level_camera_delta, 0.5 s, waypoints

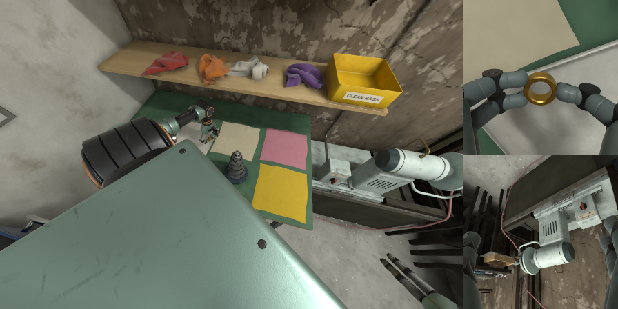R 490 528 -73, 42 82 38, -66 -1 75, 126, tips 0 -75 146, 12 74 147, -12 74 147. L -127 731 573, 0 100 0, -69 0 -73, 24, tips 0 22 129, 12 -19 131, -12 -19 131. Base. Head 49 57. Camera 1558, 0 84 54, 100 0 0

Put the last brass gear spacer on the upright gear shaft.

R501496500t500500500i500500500m500500500 L500495499500500500485t500496499i500505498m500505498 B500500500 E499500
